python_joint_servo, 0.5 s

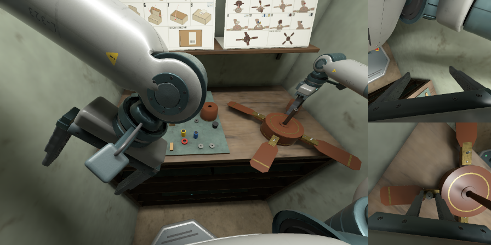R joints 79 75 -77 75 -94 92 156, 546 -687 71, -1 0 -100, -39 92 0, 38. L joints 130 4 -96 136 -40 102 -79, 276 147 290, 2 71 -70, 30 67 68, 128. Torso joints 712. Base. Camera 133 -19 557, 67 -13 -73, -19 -98 0
right.servo_j([1.371, 1.314, -1.339, 1.304, -1.634, 1.597, 2.724])
right.gripper.move(0.038)
left.servo_j([2.265, 0.076, -1.672, 2.368, -0.696, 1.776, -1.382])
left.gripper.move(0.128)
torso.move(0.712)
base.move(0.000, 0.000, 0.000)

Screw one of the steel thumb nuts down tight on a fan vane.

right.servo_j([1.390, 1.315, -1.365, 1.307, -1.630, 1.588, 1.502])
